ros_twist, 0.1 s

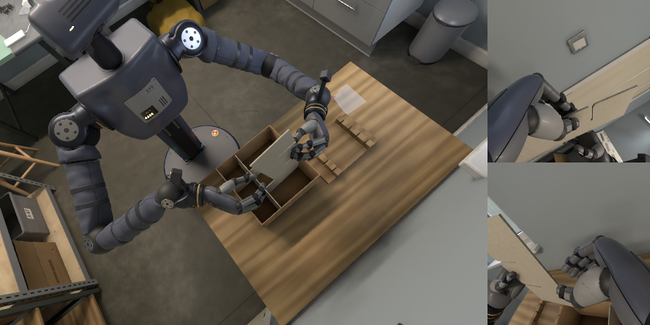R 568 46 331, 13 95 -28, 99 -12 7, 19, tips 15 30 125, 21 64 125, 4 64 125, -12 64 122, -27 66 109. L 585 169 368, -13 -97 23, -99 11 -11, 0, tips 15 -37 125, 21 -51 126, 4 -52 125, -13 -50 122, -28 -49 109. Base. Camera 716 -26 924, -34 14 -93, 69 71 -14

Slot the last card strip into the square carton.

right_twist: {linear: {x: 0.012, y: 0.113, z: 0.034}, angular: {x: 0.00, y: 0.00, z: 0.00}}
right_gripper: {position: 0.019}
right_thumb: {thumb_x: 0.000, thumb_y: 0.000, thumb_z: 0.000}
right_index: {index_x: 0.000, index_y: 0.000, index_z: 0.000}
right_middle: {middle_x: 0.000, middle_y: 0.000, middle_z: 0.000}
right_ring: {ring_x: 0.000, ring_y: 0.000, ring_z: 0.000}
right_little: {little_x: 0.000, little_y: 0.000, little_z: 0.000}
left_twist: {linear: {x: 0.000, y: 0.000, z: 0.000}, angular: {x: 0.00, y: 0.00, z: 0.00}}
left_gripper: {position: 0.000}
left_thumb: {thumb_x: 0.000, thumb_y: 0.000, thumb_z: 0.000}
left_index: {index_x: 0.000, index_y: 0.000, index_z: 0.000}
left_middle: {middle_x: 0.000, middle_y: 0.000, middle_z: 0.000}
left_ring: {ring_x: 0.000, ring_y: 0.000, ring_z: 0.000}
left_little: {little_x: 0.000, little_y: 0.000, little_z: 0.000}
cmd_vel: {linear: {x: 0.000, y: 0.000}, angular: {z: 0.00}}
